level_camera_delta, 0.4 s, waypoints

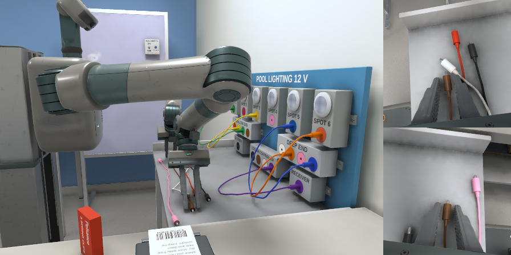R 0 371 732, 7 86 -50, -99 0 -15, 26. L -107 366 1263, -9 86 50, 98 0 17, 26. Base. Camera 388, 0 18 98, 100 0 0

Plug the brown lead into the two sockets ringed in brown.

R500503500500500500474 L500502499500500500474
